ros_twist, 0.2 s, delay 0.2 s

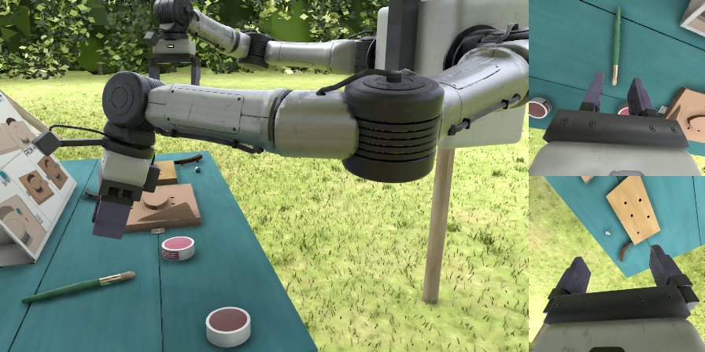R 555 -297 238, 6 12 -99, 92 -38 1, 94. L 682 242 94, 34 7 -94, 13 -99 -2, 40. Base. Camera 601 846 330, -22 -93 -29, -97 24 -1

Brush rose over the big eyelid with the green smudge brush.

right_twist: {linear: {x: 0.000, y: 0.000, z: 0.000}, angular: {x: 0.00, y: 0.00, z: 0.00}}
right_gripper: {position: 0.094}
left_twist: {linear: {x: 0.010, y: 0.002, z: -0.011}, angular: {x: -0.04, y: 0.00, z: 0.06}}
left_gripper: {position: 0.040}
cmd_vel: {linear: {x: 0.000, y: 0.000}, angular: {z: 0.00}}
